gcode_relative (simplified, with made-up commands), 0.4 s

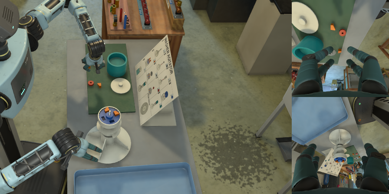R 409 -234 341, 11 41 -91, -97 26 0, 112, tips 19 -66 131, 19 66 131, -19 66 131, -19 -66 131. L 326 340 169, -14 30 -94, -91 -41 0, 33, tips 19 24 131, 19 -25 131, -19 -24 131, -19 24 131. Base. Camera 589 -855 1516, 2 62 -79, 99 12 12

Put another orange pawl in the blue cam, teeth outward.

T1 G91 G1 X-0.1 Y0.3 Z0.1
T2 G91 G1 X-31.6 Y77.1 Z-47.1 A-0.2 B0.3 C-3.0 S32.5
